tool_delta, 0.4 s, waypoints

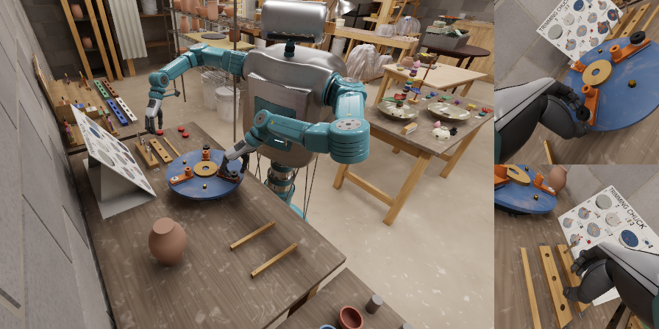R -400 594 1020, 0 100 0, -30 0 -95, 35, tips 15 22 124, 24 72 125, 6 71 126. L -24 580 708, 1 100 1, 95 -1 31, 36, tips 15 -21 124, 24 -72 125, 6 -72 125. Base. Camera 706, 2 61 79, 100 -3 0

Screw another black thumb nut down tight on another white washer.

R500500500500500501501t500499500i500500500m500500500 L501500501500500407501t500500500i500499500m500499500 B500500500
